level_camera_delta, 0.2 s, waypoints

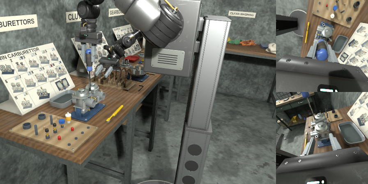R -173 420 1186, -33 42 -84, -93 0 37, 48. L -207 287 1015, -1 100 -4, -96 0 28, 33. Base. Camera 1428, 3 40 92, 100 -6 0

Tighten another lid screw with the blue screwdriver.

R501500500501499501500 L504500500500391500467 B500500500
